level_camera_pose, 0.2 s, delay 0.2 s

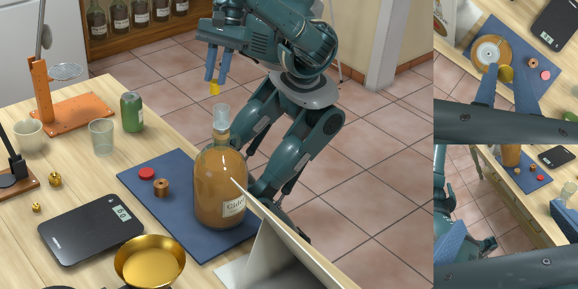R -33 592 1755, 11 57 -81, -96 -14 -23, 110. L 6 665 1135, -18 92 -34, -88 1 48, 21. Base. Camera 1054, 1 60 80, 100 -1 0
R492648689511557419404486477110 L502666534482592466412501548021 B500500500

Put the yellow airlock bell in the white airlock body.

L506666534481592466413501550000
